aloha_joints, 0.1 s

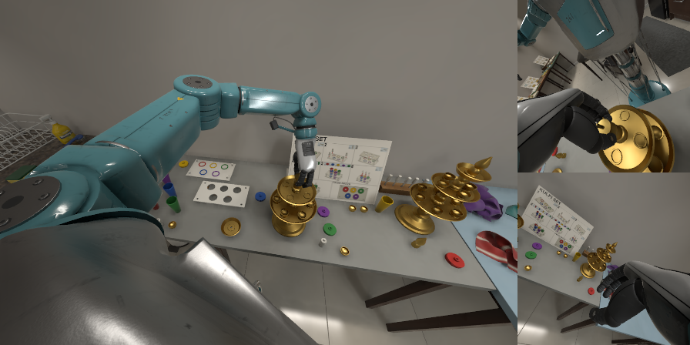R joints 66 85 -48 125 80 -71 29, 409 -354 417, 1 0 -100, 98 20 1, 30, tips 15 25 124, 24 70 125, 6 70 125. L joints 92 34 -102 71 126 -82 -98, 470 186 281, 6 7 -100, 63 77 10, 20, tips 15 -29 124, 25 -63 125, 6 -65 125. Torso joints 461. Base. Head 39 46. Camera 90 50 700, 55 44 -72, 63 -78 0
[1.608, 0.592, -1.773, 1.247, 2.192, -1.425, -1.707, 0.21, 0.015, -0.029, 0.124, 0.025, -0.063, 0.125, 0.006, -0.065, 0.125, 1.154, 1.487, -0.839, 2.178, 1.397, -1.243, 0.506, 0.31, 0.015, 0.025, 0.124, 0.024, 0.070, 0.125, 0.006, 0.070, 0.125, 0.461, 0.000, 0.000, 0.000, 0.675, 0.797]

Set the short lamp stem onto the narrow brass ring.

[1.604, 0.471, -1.780, 1.118, 2.143, -1.649, -2.076, 0.06, 0.017, -0.044, 0.120, 0.022, -0.053, 0.122, 0.006, -0.056, 0.122, 1.157, 1.485, -0.837, 2.180, 1.397, -1.247, 0.509, 0.32, 0.015, 0.026, 0.124, 0.024, 0.070, 0.125, 0.006, 0.070, 0.125, 0.461, 0.000, 0.000, 0.000, 0.674, 0.797]
